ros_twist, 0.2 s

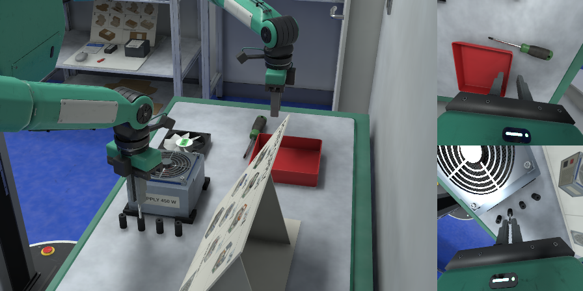R 481 -258 100, 0 0 -100, 92 -38 0, 7. L 715 148 128, 0 0 -100, -1 100 0, 30. Base. Camera 859 -1146 795, -19 84 -52, 98 22 0

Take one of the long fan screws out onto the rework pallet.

right_twist: {linear: {x: 0.001, y: 0.000, z: -0.009}, angular: {x: 0.00, y: 0.00, z: 0.00}}
right_gripper: {position: 0.000}
left_twist: {linear: {x: 0.000, y: 0.000, z: 0.000}, angular: {x: 0.00, y: 0.00, z: 0.00}}
left_gripper: {position: 0.030}
cmd_vel: {linear: {x: 0.000, y: 0.000}, angular: {z: 0.00}}
